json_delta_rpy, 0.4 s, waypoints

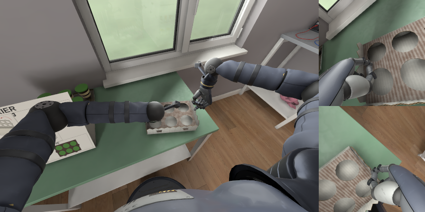R 450 -268 859, -19 70 -69, -6 -71 -70, 0, tips 33 78 95, 27 107 123, 5 40 64, -10 37 59, -22 38 54. L 434 -62 802, -16 -4 -99, -97 -19 16, 0, tips 33 -78 95, 29 -110 121, 6 -40 64, -10 -38 59, -22 -37 55. Head -14 53. Camera 120 -17 1364, 59 -15 -79, -24 -97 0

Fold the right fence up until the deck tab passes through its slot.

{"right": {"position": {"x": 3.9, "y": 23.9, "z": -12.8}, "rotation": {"roll": -10.4, "pitch": 2.3, "yaw": -0.1}, "thumb": {"thumb_x": 0.5, "thumb_y": 0.1, "thumb_z": 0.4}, "index": {"index_x": 2.6, "index_y": 9.0, "index_z": -3.9}, "middle": {"middle_x": -0.2, "middle_y": -0.2, "middle_z": 0.8}, "ring": {"ring_x": 0.0, "ring_y": 0.1, "ring_z": -0.1}, "little": {"little_x": 0.3, "little_y": -0.2, "little_z": 0.4}}, "left": {"position": {"x": -3.0, "y": -0.8, "z": -7.3}, "rotation": {"roll": 0.0, "pitch": 2.5, "yaw": -0.2}, "thumb": {"thumb_x": 0.4, "thumb_y": 0.2, "thumb_z": 0.5}, "index": {"index_x": 0.2, "index_y": 10.5, "index_z": 3.0}, "middle": {"middle_x": 0.0, "middle_y": 0.0, "middle_z": -0.1}, "ring": {"ring_x": 0.0, "ring_y": -0.1, "ring_z": -0.1}, "little": {"little_x": 0.2, "little_y": 0.0, "little_z": -0.1}}}
